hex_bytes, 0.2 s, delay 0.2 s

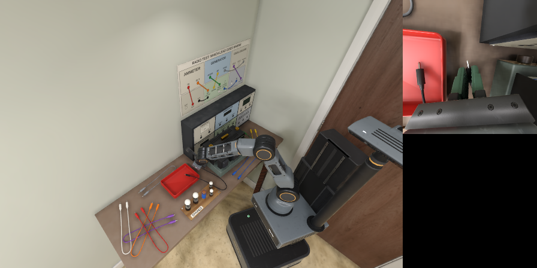R -17 1005 784, -19 92 34, 50 -21 84, 11. Base. Camera 1039, 1 68 73, 100 -1 0

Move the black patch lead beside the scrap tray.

7EC7F5834800800800FFD800800800
